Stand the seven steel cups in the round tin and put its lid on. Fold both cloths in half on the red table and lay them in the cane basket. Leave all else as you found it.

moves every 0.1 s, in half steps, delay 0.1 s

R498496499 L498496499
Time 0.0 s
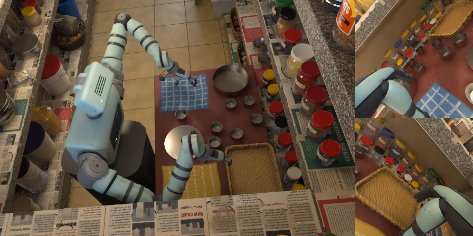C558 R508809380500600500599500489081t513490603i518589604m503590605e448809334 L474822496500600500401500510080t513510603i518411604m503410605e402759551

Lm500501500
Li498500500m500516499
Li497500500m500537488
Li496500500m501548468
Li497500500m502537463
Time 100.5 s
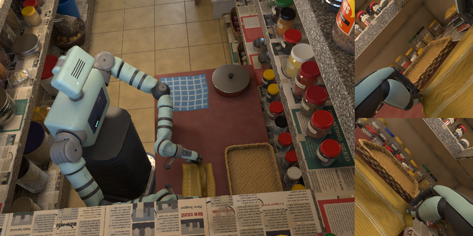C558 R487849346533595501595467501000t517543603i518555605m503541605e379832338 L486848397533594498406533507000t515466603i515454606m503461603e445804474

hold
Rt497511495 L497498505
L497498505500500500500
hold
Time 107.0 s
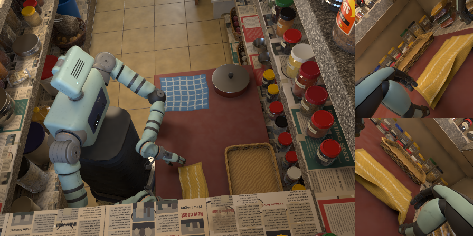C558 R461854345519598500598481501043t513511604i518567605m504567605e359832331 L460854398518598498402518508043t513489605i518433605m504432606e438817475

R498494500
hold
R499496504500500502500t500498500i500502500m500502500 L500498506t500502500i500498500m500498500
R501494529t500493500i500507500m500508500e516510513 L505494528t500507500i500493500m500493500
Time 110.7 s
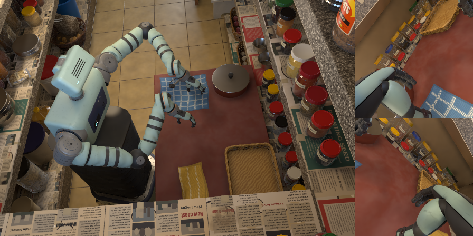C558 R473837445498600493597500475057t513505604i518574605m504574605e418817391 L487838495502600506403501525057t513496605i518426605m504426605e425785562

B498513534
B498518549
B497521558
B497522559
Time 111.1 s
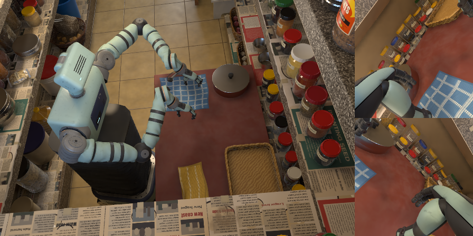C558 R473837461499600493599500484057t513505604i518574605m504574605e424817402 L482837511502600507401501516057t513496605i518426605m504426605e414785573

B497520552
B498514538
B499507520
L499494488
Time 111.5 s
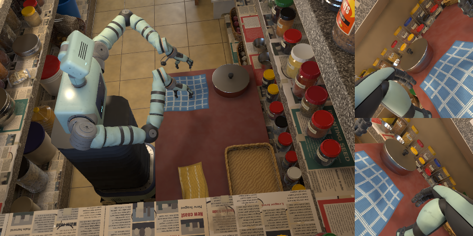C558 R470837490500600492600500500057t513505604i518574605m504574605e430817422 L471838541501600506400501500057t513496605i518426605m504426605e394785590

hold
hold
hold
hold
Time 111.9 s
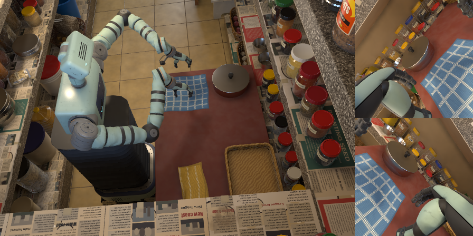C558 R470838490500600493600500501057t513505604i518574605m504574605e430817424 L470838541501600507400501499057t513496605i518426605m504426605e393785590

hold
hold
hold
R499518496 L499518496
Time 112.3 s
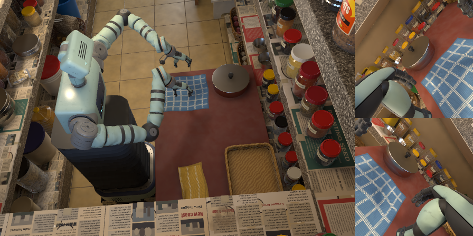C558 R470837491500600493600500501057t513505604i518574605m504574605e430817424 L470838542501600507400501499057t513496605i518426605m504426605e393785591

R498542500 L498542499
R499562502 L496562501
R498570500 L498568500
R498562499 L498560499
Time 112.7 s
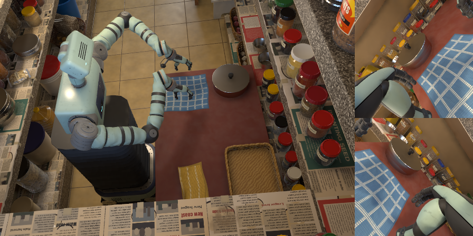C558 R470846491500600493600500501057t513505604i518574605m504574605e429819422 L470846542501600507400501499057t513496605i518426605m504426605e393790590

R498542499502500500500 L497542497
R497520497 L497520497
R497504497
hold
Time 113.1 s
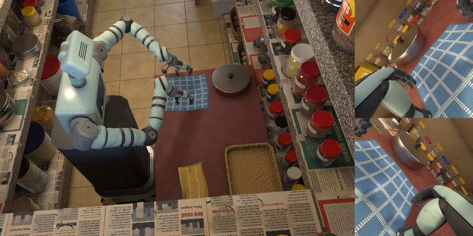C558 R470857491500600493600500501057t513505604i518574605m504574605e428822421 L470857542501600507400501499057t513496605i518426605m504426605e393797589

hold
R498516500e504496499 L500516500
R496534501 L500534500
R496538501 L498538500500498502500
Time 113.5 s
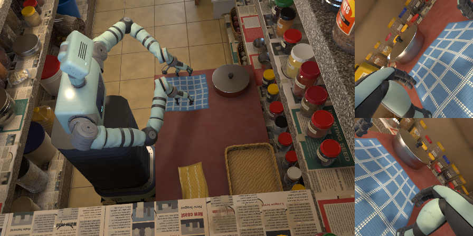C558 R470860491500600493600500501057t513505604i518574605m504574605e428822421 L470860542501600507400501499057t513496605i518426605m504426605e393798588

R496534501 L498534499
R496520499 L498520499
hold
hold
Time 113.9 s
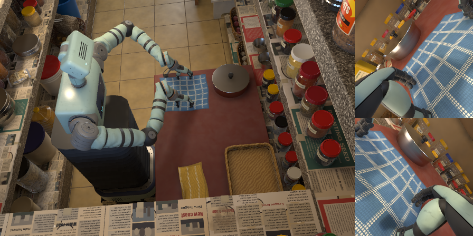C558 R469866492500600493600500501057t513505604i518574605m504574605e427823421 L470866542500600507400500499057t513496605i518426605m504426605e393802587

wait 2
R500500498 L500500498
R499502496 L498502499
R499504496 L498504499i500499500
R500506498 L500506498
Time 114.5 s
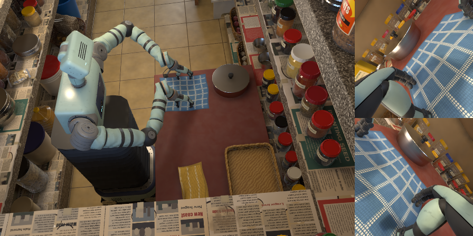C558 R469866492501600493600500501057t513504604i518574605m504574605e427823421 L470866542500600507400500499057t513496605i518426605m504426605e393802587

Rt500499500i500501501
Lm500499500
Rm499501501
hold
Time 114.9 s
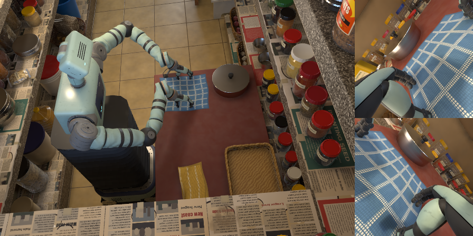C558 R469866492501600493600499501057t512505604i518574605m504574605e427823421 L470866542500600507400500499057t512496605i517426605m504426605e393803587

Lt501501500
Rm501500500
R499506496t501503501i500499500m500497500 Lt501498500i501503500m500503500
Rt500505500i500497500m500495500 Lt501495500i500505500m500505500
Rt500505500 L498504500i500506500
Rt500504500i500496500m500495500 Lm500505500
R499504496t500505500m500495500 Lt500495500i500506500m500505500
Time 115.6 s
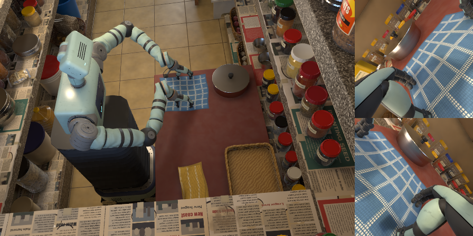C558 R469866492501600493600499501056t512505605i518574606m503574606e427823421 L470866542500600507400500499056t512496604i517426605m503427605e393803587

Ri500496500 Lt500495500m500505500
Ri500496500m500495500 Lm500505500
Rt500505500i500496500 Lt500494500i500506500m500505500
R497506497i500495500m500495500 L496506499m500505500
Rt500505500 Lm500505500
Rm500499500 Lm500505500
Rt500505500i500495500 L498504499t500494500i500505500m500501500
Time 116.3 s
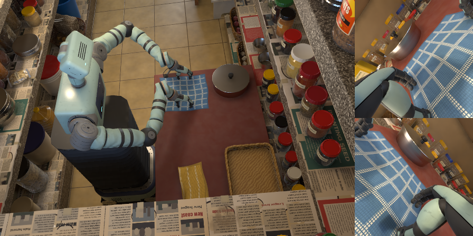C558 R469866492501600493600499501053t512506604i518572605m504572606e427823421 L470866542501600507400501499051t512494604i517429605m503430606e393803587

R497504497t500501500 Li500505500
Rt500504500i500498500 L498506499i501500500
Rt501513499i500492499m500495499 Lt501495500
R498506499t501522498i500486499m500492499 Lt501498500i500501500
Rt502525496i500484498m500490498 Lt501490499i500507500m500504499
R501506498500500500500t502525495i500485498m500491498 L498504500t502481498i500513499m500507499
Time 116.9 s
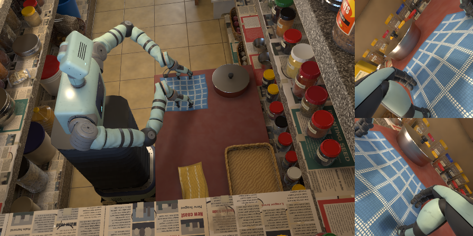C558 R469866492501600493600499501046t512510604i518568605m504570605e427823421 L470866542500600507400500498050t512492604i518429605m503430605e393803587

Rt502520494i499485497m500491498 Lt502475496i500517498m500510498
R497504497t501512496i499485497m500492499 Lt502478496i500518498m500509499
Ri499486497m500493499 Lt501484496i500519497m500508499
Rt500505499i500488497m500494500 L493504498t501489497i500517497m500508499
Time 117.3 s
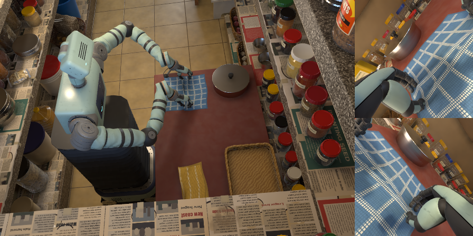C558 R470866492501600493600499501009t514536599i517557604m504558603e427823421 L470866542501600507400501499022t514472602i518436605m503439604e393803587

Ri500490498m500495500 Lt500490497i500514497m500507499
Rt500505499i500491498m500495500 Lt500491497i499510497m500507499
Rt500506499i500491498m500494500 Li499509498m500505499
R496504499t500507498i500490497m500494499 L498504500t500493498i499510498m500505500
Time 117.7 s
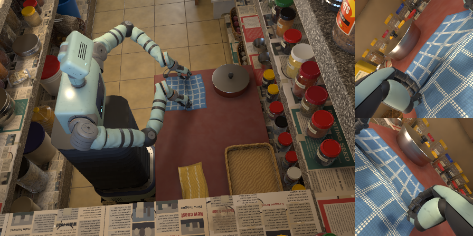C558 R469866491501600493600499501003t515537599i517551603m504554603e427823421 L470867542500600507400500499003t514464600i518449603m503447603e393803587

R496506499t500508498i500489497m500494499 Lt500492498
Rt500509496m500494498 L496506501t501491497i500511497m500504500
Ri499488496m500494498 Lt501490496i500512496m500505499
Rt500510496i499487496m500493498 Lt501489496i500513496
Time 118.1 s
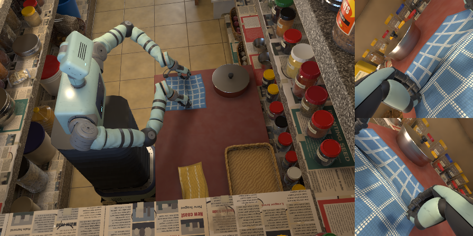C558 R469866491502600493600498501000t515538600i518551604m503552604e427823421 L470866542500600507400501499001t514464601i517450604m503451604e393803587

Lm500505499
Rm501493498
Rt501511495i500486495m501492497 Lt501488495i499514495m501504499
Rt501512495 Lt501487494m501504498
R497500497500498500500t500510496i500487495 L498500499500500498500t500489495
R503478497502498493500i499488495m501493497 L500478500498500492500t500490496i499513496m500503499
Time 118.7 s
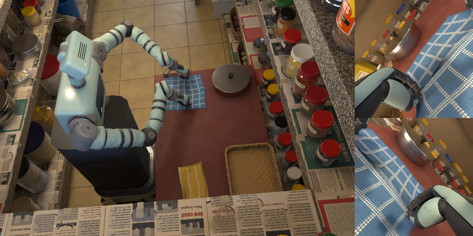C558 R470866491502600493600498501000t515538601i518550605m503551605e427823421 L470866542501600507400501498000t515463601i518450605m504454604e393803587

R512456497504498484500t500509497i499489496m500494498 L506454500498500484500t500491497i499511496
R517444496505498478500 L514442498496502476500t500492497
R522446496506498474500t500508497m500495498 L518444497497502474500i499510496m500503499
R526452497505500472500e516480492 L522452496497502472500
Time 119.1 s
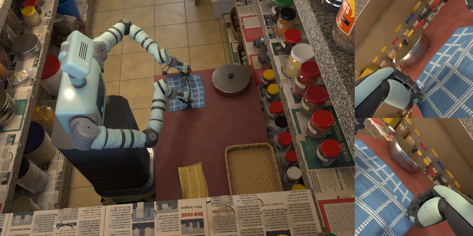C558 R473857491514599496599486503000t515538602i517549605m503549605e429823419 L473857542514599504401514499000t515463601i518452605m504455604e390800589

R526460497506500474500m501495498e514480492 L524462498495502474500t500492497
R522468498505500480500e509486496 L523470500496502478500
R514478498504502484500e506490499 L515476500496502483500
L506486499
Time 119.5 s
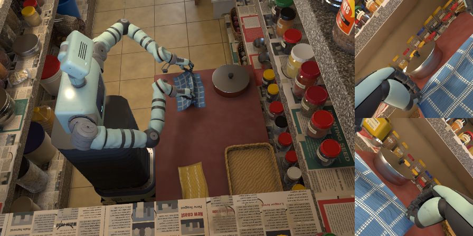C558 R479849492531595500595469501000t515538602i517549605m504549605e431819417 L479850542531595501405531500000t515463602i517452605m504455604e388801590

R500494498
hold
hold
hold
R518478497 L518478497501500498500
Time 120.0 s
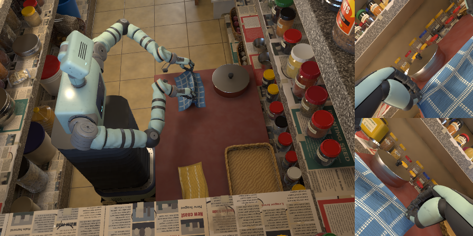C558 R480849492533594500594467501000t515538602i517549605m504549605e432819417 L480849542534594500406534500000t515463602i517452605m504455604e387801590

R539456498500500498500 L539456498
R553442497499500496500 L553442499501500498500
R559434497501500496500 L560434499501500496500
R562432499501500496500e525444510 L562430499
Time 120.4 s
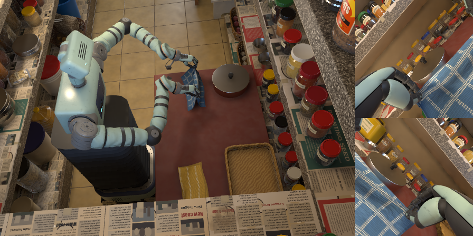C558 R488841491534594500594466501000t515538602i517549605m504549605e435813418 L487841542535594501406535500000t515463602i517452605m504455604e392798588

R558440500501500496500 L560438499499500496500
R541482498 L541482498
R515528496 L514528498
R481552497 L481552499e489528499
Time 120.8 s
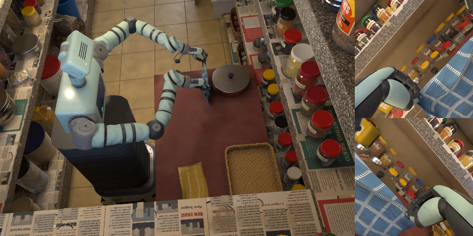C558 R500832492536593500593464501000t515538602i517549605m504549605e438804420 L500831542537593500407537500000t515463602i517452605m504455604e400796585

R452556498 L454556497e471526507
R435552496 L435550498e460522512
R429546496500500502500 L427544498500500502500
R427542496 L427544496
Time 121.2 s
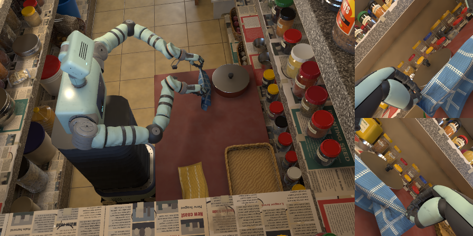C558 R492844491537593500593463501000t515538602i517549605m504549605e435812418 L492843542537593500407537500000t515463602i517452605m504455604e394801587

R427544498499500502500e476540494 L429544496501500504500
R427544498499500504500e476538496 L427544498
R429542496e470540495 L428540500499500504500
R431536495499500504500e468540498 L429536498499500504500
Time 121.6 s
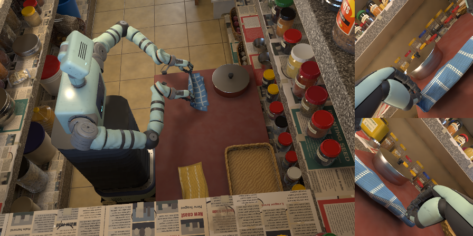C558 R476854491535594501594465501000t515538602i517549605m504549605e429822416 L476854542535594501406535500000t515463602i517452605m504455604e384804590

R431532497499500504500e469536500 L433532497501500504500
R441528497499500504500 L441528497501500506500
R454520497499500504500 L454520497
R475510498 L475510498
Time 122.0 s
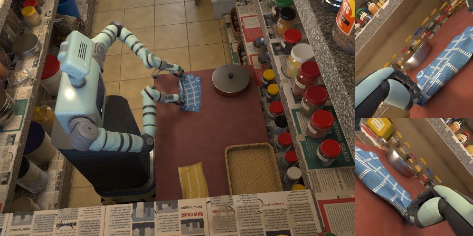C558 R462861491532595500595468501000t515537602i517549605m504549605e422831415 L462861542532595501405532500000t515463602i517452605m504455604e374806592

hold
hold
L500496498500498502500
L498496499
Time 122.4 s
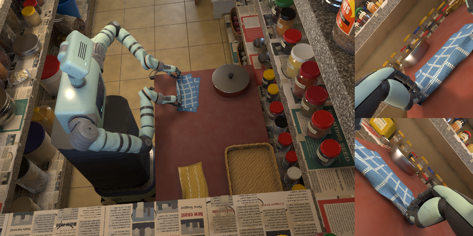C558 R459863491531595500595469501000t515537602i517549605m504549605e420832415 L459863542531595501405531500000t515463602i517452605m504455604e372806592

L498496499500500500500
hold
hold
Lt497510502i500496500m500494501
Lt497512503m500496500
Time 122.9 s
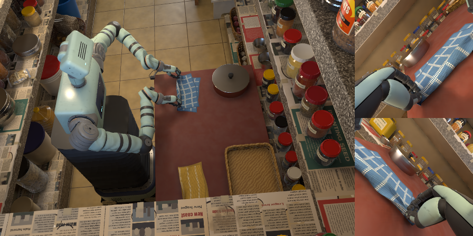C558 R459863491531595500595469501000t515537602i517549605m504549605e420832415 L459863542531595501405531499000t515463602i517452605m504455604e372806592

Lm500496500
Lt498510501i500495500m500495500
Li500495500m500495500
Li500494501m500494501
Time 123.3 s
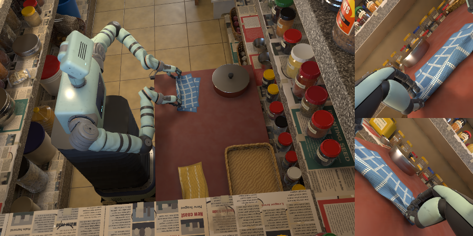C558 R459863491531595500595469501000t515537602i517549605m504549605e420832415 L459863542531595501405531499014t512475604i517447605m504449604e372806592

Li500493501m500494501
Lm500494501
Lm500494501
Lm500494501
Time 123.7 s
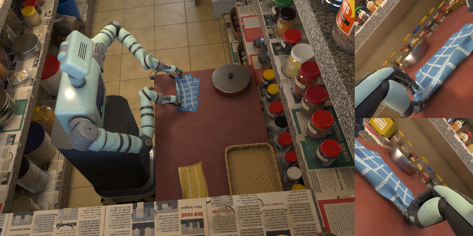C558 R459863491531595500595469501000t515537602i517549605m504549605e420832415 L459863542531595501405531499024t511478604i517440606m504442605e372806592

Lm500494500
Lm500494500
Rt497490502i500504500m500504499 Lm500494500
Rt497488502 Lm500494500
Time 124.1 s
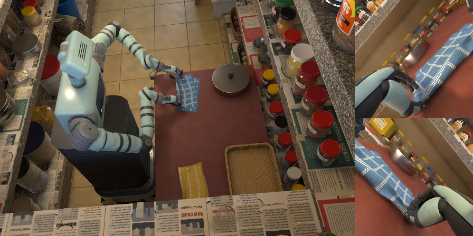C558 R459863491531595500595469501000t515537602i517549605m504549605e420832415 L459863542531595501405531499028t511478604i517439606m503435605e372806592

Rt497488502i500504500 Lm500494500
Rt498490501i500505500m500506500
Ri500505500m500506501
Ri500505501m500506501
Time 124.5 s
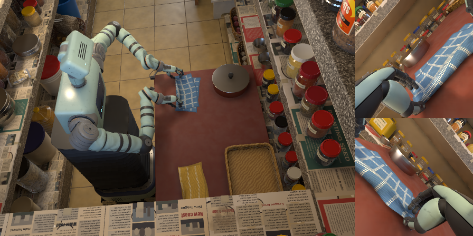C558 R459863491531595500595469501017t512525604i517554605m504555604e420832415 L459863542531595501405531499032t511478604i517439606m503429605e372806592

Ri500506501m500507501
Rm500506500
Rm500506501
Rm500506500
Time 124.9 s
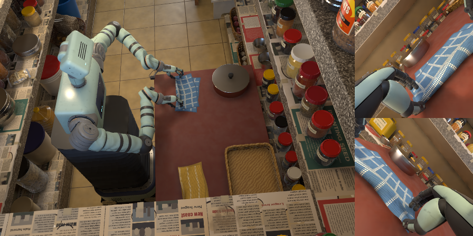C558 R459863491531595500595469501027t511522604i517560606m504562605e420832415 L459863542531595501405531499032t511478604i517439606m503428605e372806592

Rm500506500
Rm500506500
Rm500505500
R495494497t501500501i500496500m500496500 L496494499t502500501i500504500m500503500
